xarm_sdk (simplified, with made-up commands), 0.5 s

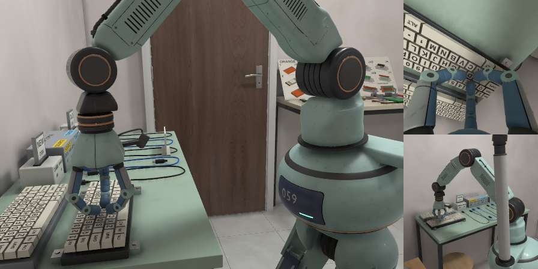R 525 -22 899, 1 1 -100, 33 94 1, 14, tips 0 -17 135, 12 7 135, -12 7 135. Base. Camera 646 564 1173, -48 -85 -23, -87 49 -2
arm.set_servo_cartesian([525.0, -21.7, 899.5, 179.6, 0.3, 160.5])
arm.set_gripper_position(82)
arm.move_thumb(0.0, -16.8, 135.5)
arm.move_index(11.9, 7.0, 135.1)
arm.move_middle(-12.2, 7.0, 135.3)
base.move(0.0, 0.0, 0.0)

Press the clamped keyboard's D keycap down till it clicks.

arm.set_servo_cartesian([450.3, -19.1, 1008.6, 179.6, 0.3, 160.5])
arm.set_gripper_position(365)
arm.move_thumb(0.0, -37.4, 139.6)
arm.move_index(34.0, 19.1, 140.5)
arm.move_middle(-33.7, 19.9, 140.6)
base.move(-0.2, 0.0, 0.0)
